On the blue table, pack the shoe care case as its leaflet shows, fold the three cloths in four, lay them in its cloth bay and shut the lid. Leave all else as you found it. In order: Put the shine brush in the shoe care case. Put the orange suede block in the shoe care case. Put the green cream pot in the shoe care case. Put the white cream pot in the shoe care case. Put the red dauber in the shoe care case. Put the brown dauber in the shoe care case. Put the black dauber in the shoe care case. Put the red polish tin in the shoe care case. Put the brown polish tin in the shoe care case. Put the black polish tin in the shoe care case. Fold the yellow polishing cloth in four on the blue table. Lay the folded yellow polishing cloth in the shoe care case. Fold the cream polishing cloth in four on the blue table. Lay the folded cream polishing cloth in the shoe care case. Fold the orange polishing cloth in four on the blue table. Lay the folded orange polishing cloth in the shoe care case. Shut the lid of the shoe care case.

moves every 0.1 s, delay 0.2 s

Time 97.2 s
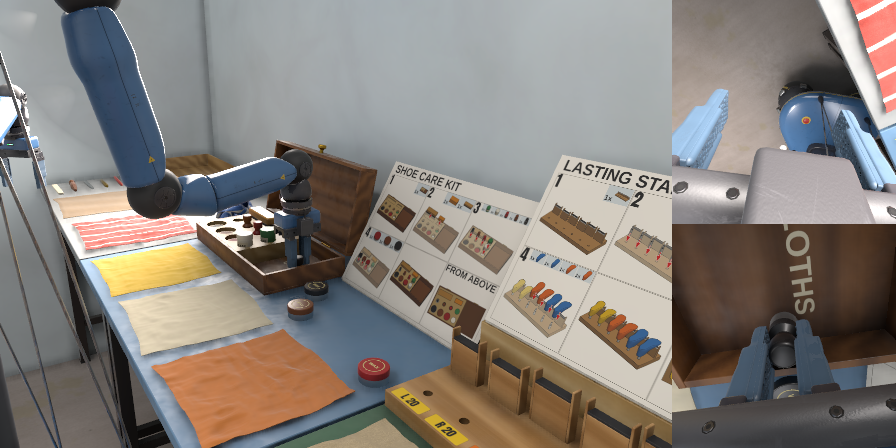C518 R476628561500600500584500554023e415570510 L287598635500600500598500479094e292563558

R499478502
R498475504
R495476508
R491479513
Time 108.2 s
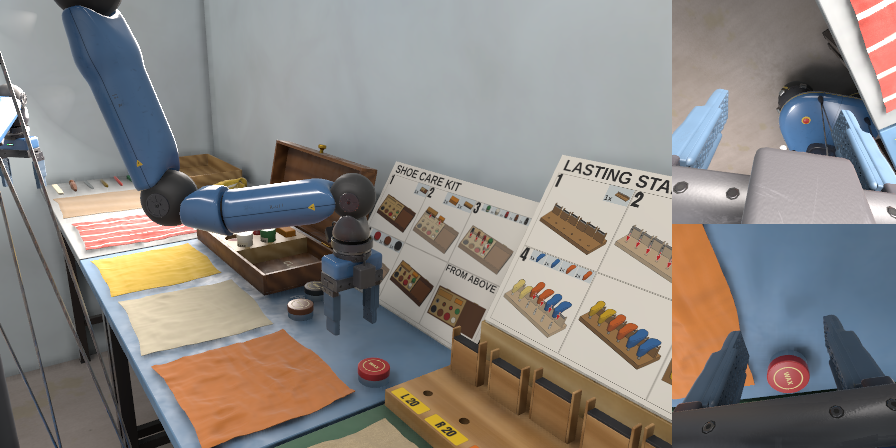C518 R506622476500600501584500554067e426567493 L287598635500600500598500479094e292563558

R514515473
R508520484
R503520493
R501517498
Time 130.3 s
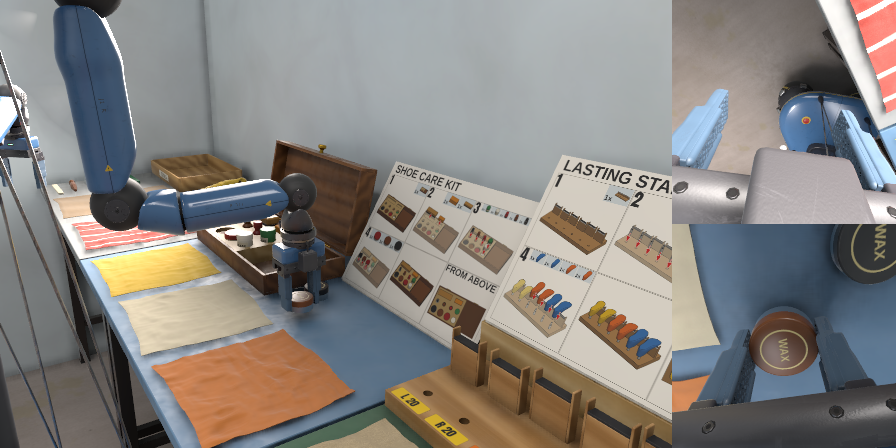C518 R480630519500600500584500554052e402571499 L287598635500600500598500479094e292563558

R489489518
R489491519
R488492520
R488493520
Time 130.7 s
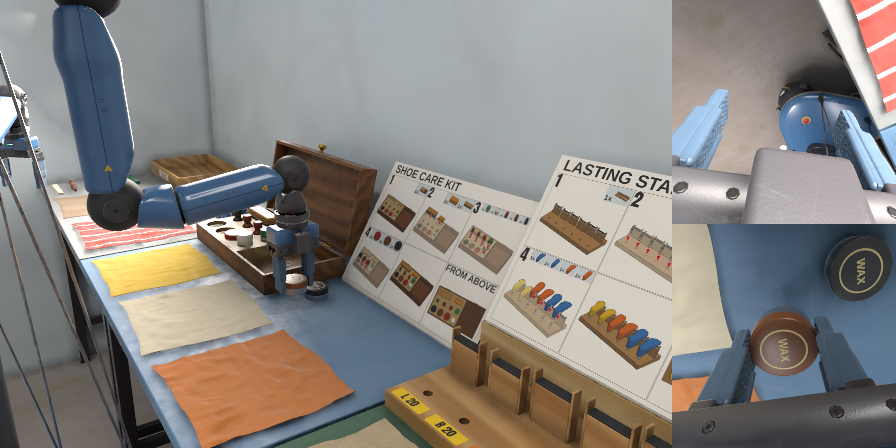C518 R476623525501600500584500554052e401571499 L287598635500600500598500479094e292563558

R488494520
R488494521
R489494521
R490494521
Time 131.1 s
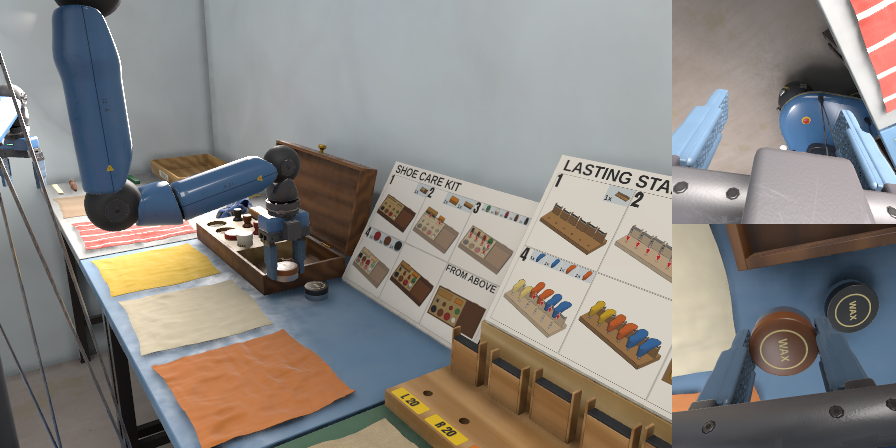C518 R471620534500600500584500554052e400571498 L287598635500600500598500479094e292563558

R489495521
R489495521
R489495521
R490495522
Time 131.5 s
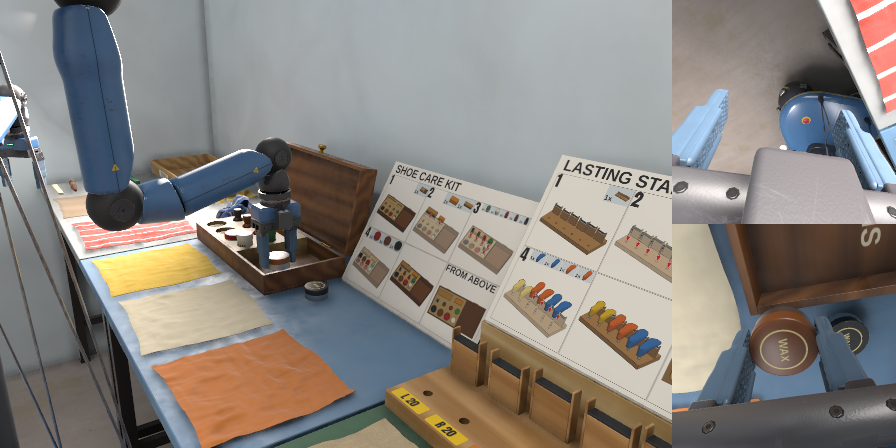C518 R466618543500600500584500554052e401571499 L287598635500600500598500479094e292563558

R490496522
R489496522
R489496521
R490496521
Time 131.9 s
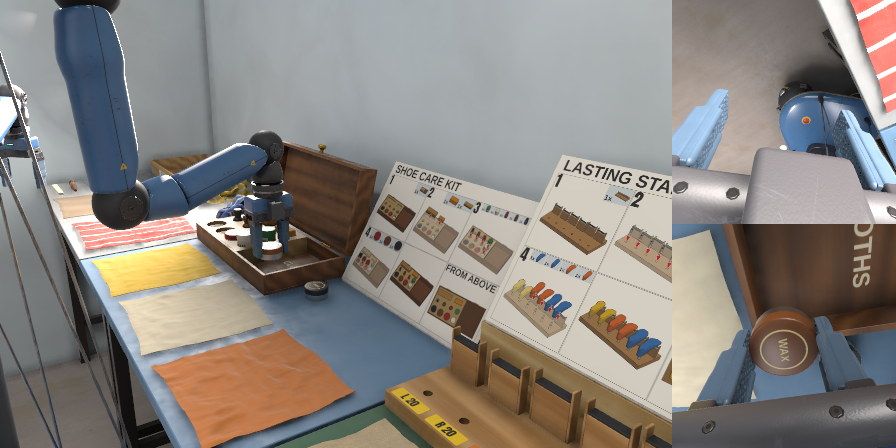C518 R461616553500600500584500554052e403571501 L287598635500600500598500479094e292563558

R490496522
R489497522
R489498522
R489498522
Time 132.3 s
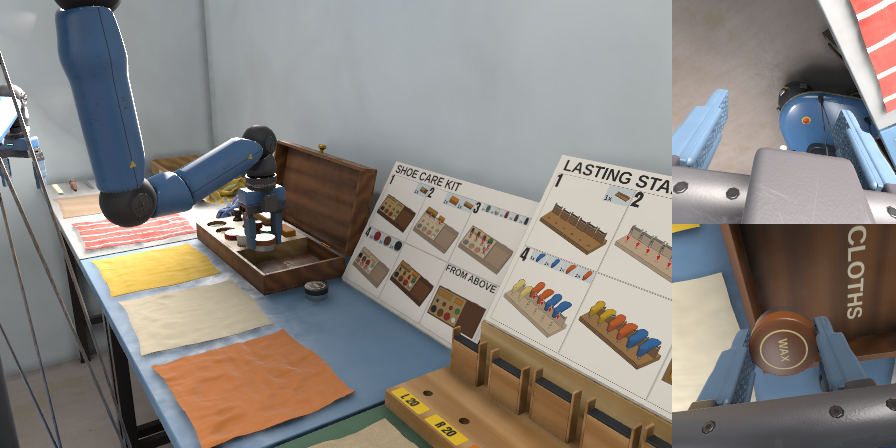C518 R457614562500600500584500554052e405571504 L287598635500600500598500479094e292563558

R488498521
R488498521
R488498521
R488499521
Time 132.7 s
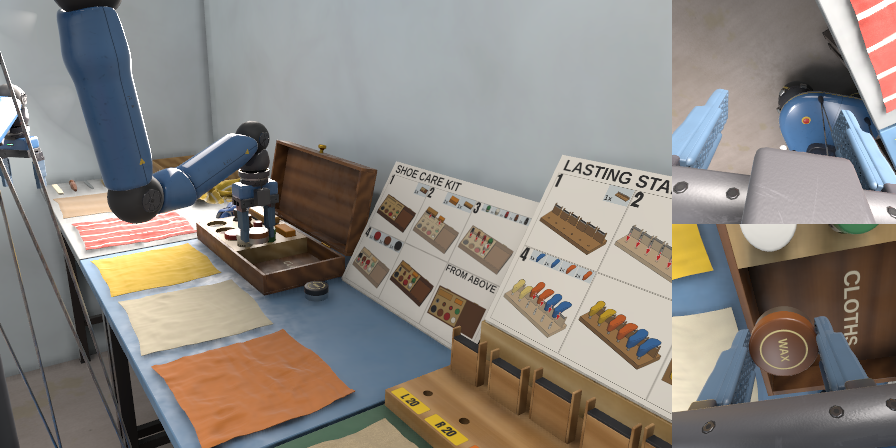C518 R452614572500600499584500554052e407571508 L287598635500600500598500479094e292563558

R488500521
R488500521
R487499521
R487499520
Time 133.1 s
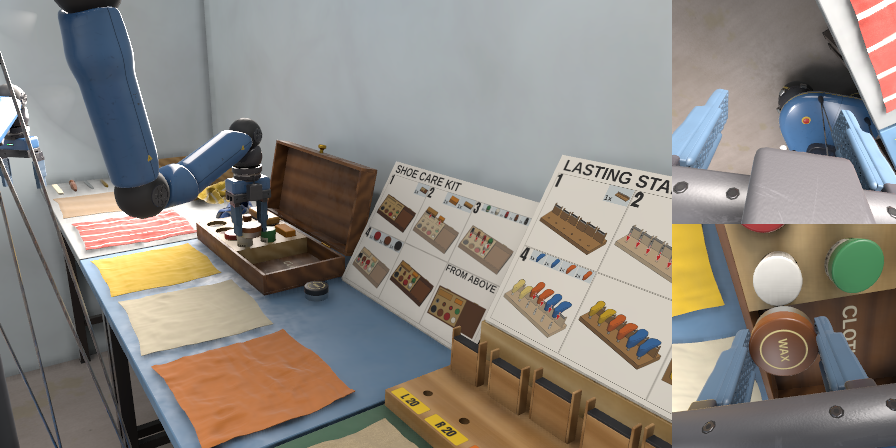C518 R446614581500600499584500554052e408570513 L287598635500600500598500479094e292563558

R487499520
R487500520
R488499521
R488499521
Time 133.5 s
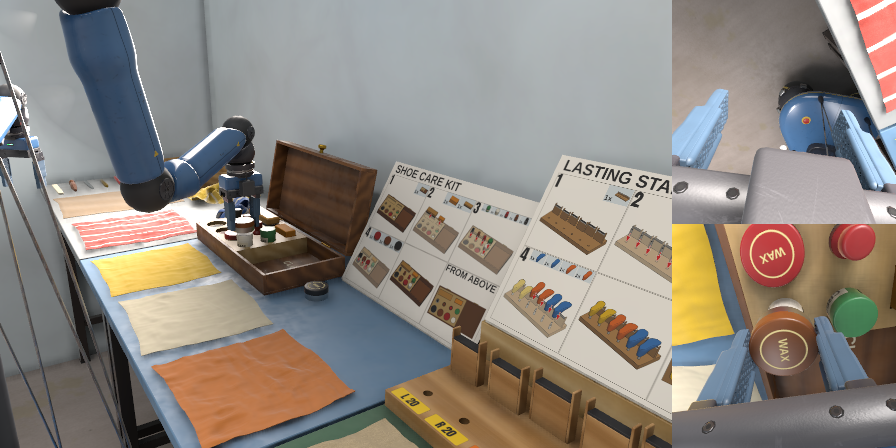C518 R441614591500600499584500554052e409569519 L287598635500600500598500479094e292563558

R487500521
R487501521
R488501521
R488501521
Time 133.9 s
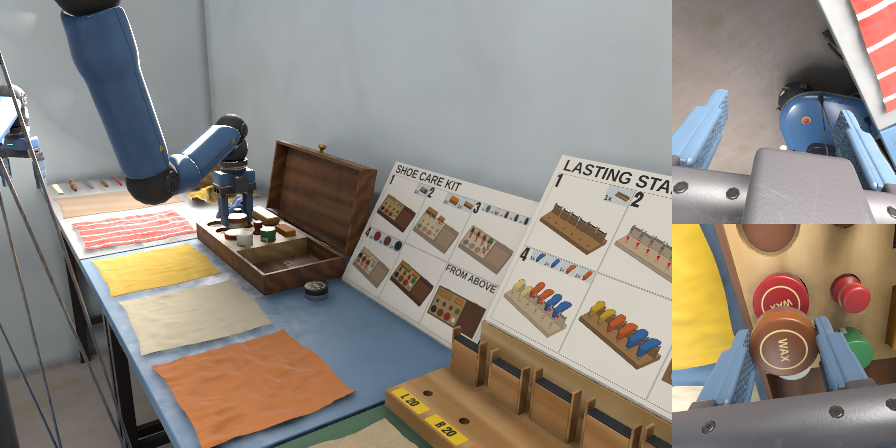C518 R435614600500600500584500554052e409567526 L287598635500600500598500479094e292563558

R488503520
R488504520
R488505519
R489507517
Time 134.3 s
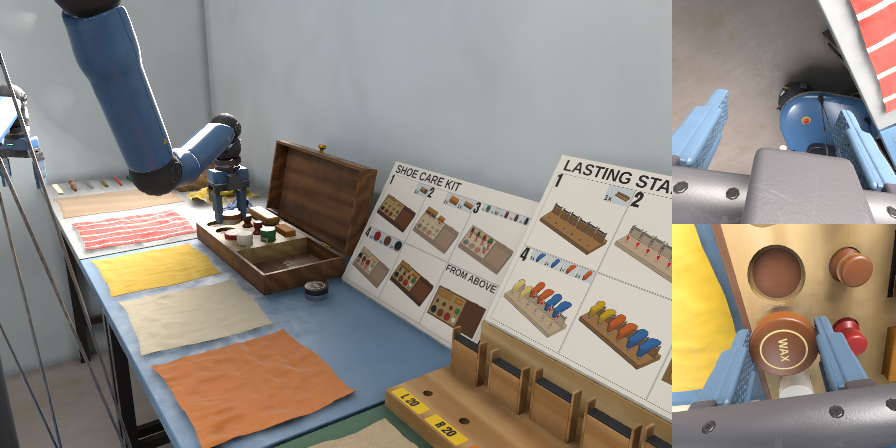C518 R430615609500600499584500554052e409564533 L287598635500600500598500479094e292563558

R493509511
R496511505
R498511502
R500509500
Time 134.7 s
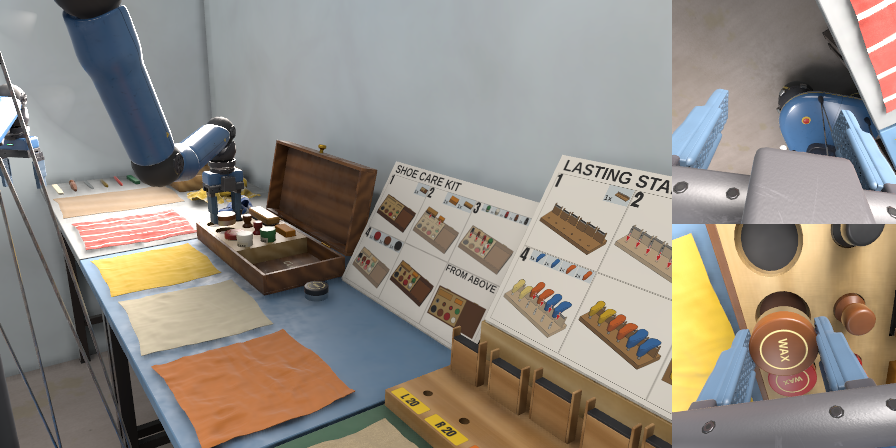C518 R425618616500600499584500554052e409562539 L287598635500600500598500479094e292563558

hold
R500501499
hold
hold
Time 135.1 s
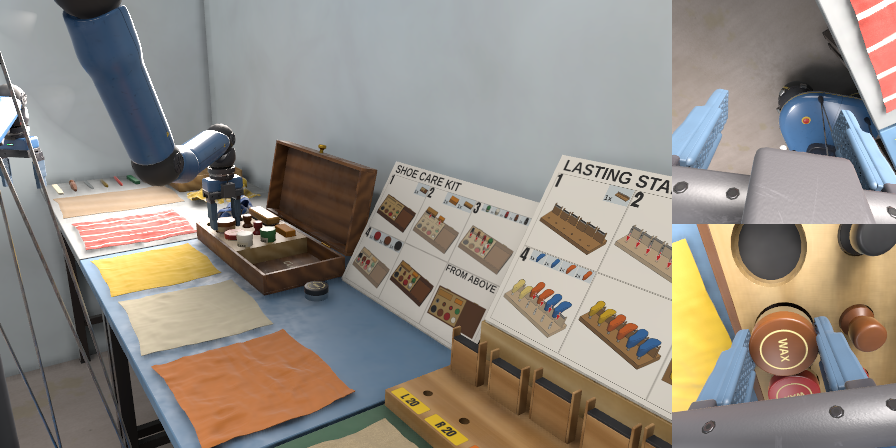C518 R425622617500600500584500554052e409561539 L287598635500600500598500479094e292563558

hold
R500501500
R500502500
R500502500
R500503500
R500503500
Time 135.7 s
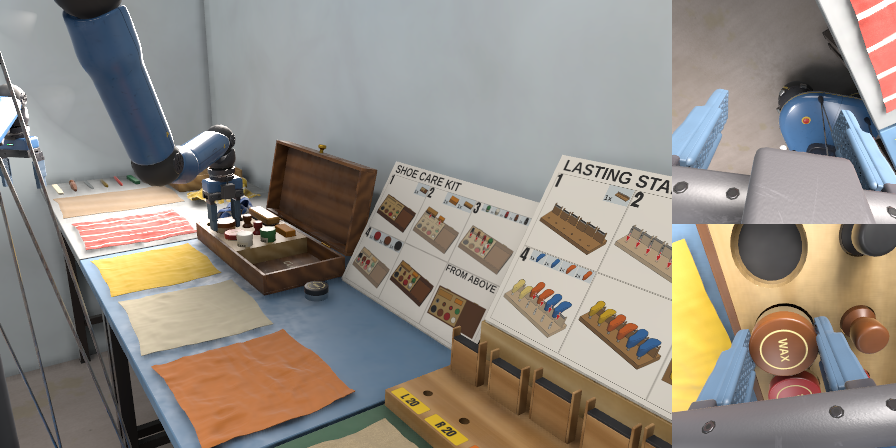C518 R425623617500600500584500554052e408561539 L287598635500600500598500479094e292563558

R500503499
R500502500
R500502500
R500503500
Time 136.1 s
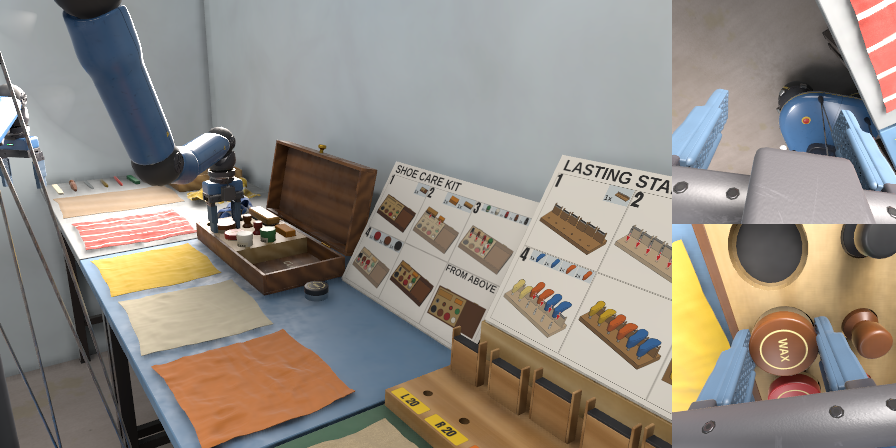C518 R425624617500600500584500554052e409561539 L287598635500600500598500479094e292563558

R500504499
R500500500
hold
hold
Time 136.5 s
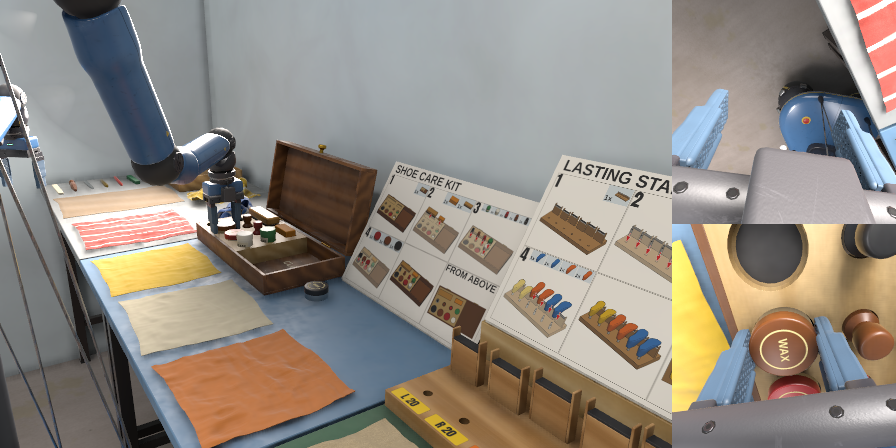C518 R425624617500600500584500554052e409561539 L287598634500600500598500479094e292563558

hold
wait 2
R500500500500500500510
R500500499500500499508
hold
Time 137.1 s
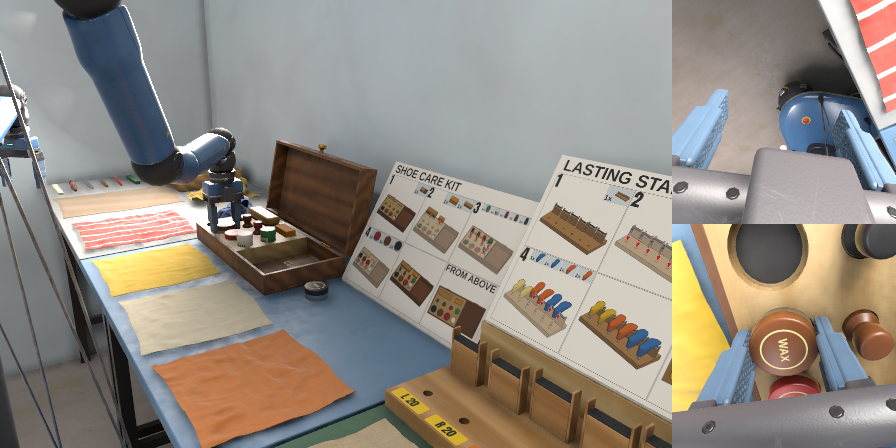C518 R425624617500600500584500554052e409561539 L287598635500600500598500479094e292563558

R500500499500500500500
hold
hold
hold
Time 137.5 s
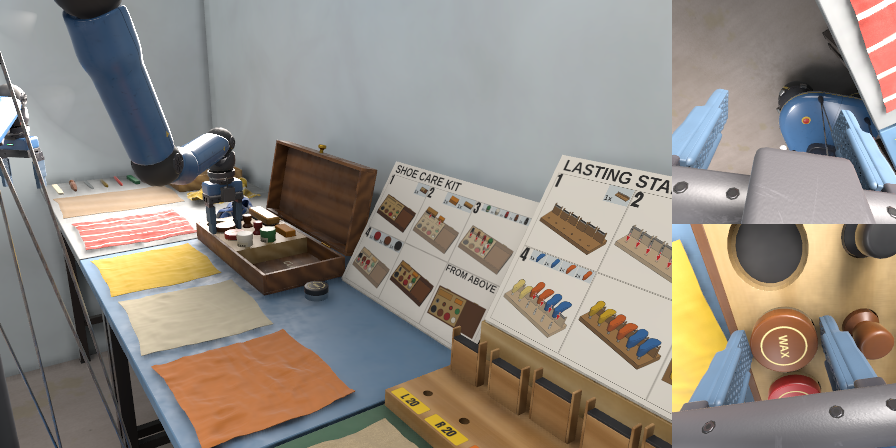C518 R425624617500600500584500554060e408561539 L287598635500600500598500479094e292563558

hold
R500487500
R501476497
R508475487
R517482476
